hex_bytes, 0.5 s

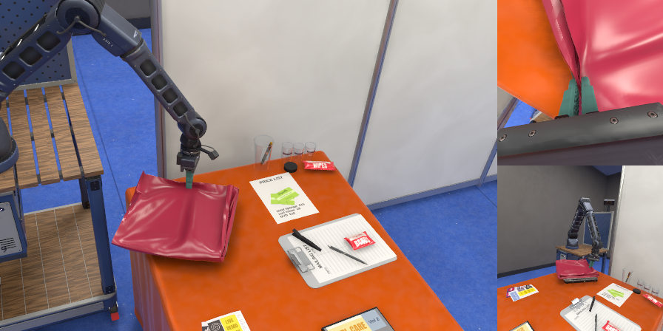R -119 1280 1463, -2 98 -21, -11 -21 -97, 6. Camera 2087, 4 63 78, 100 -7 0

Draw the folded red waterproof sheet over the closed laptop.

8018077FD80C80A804ADE
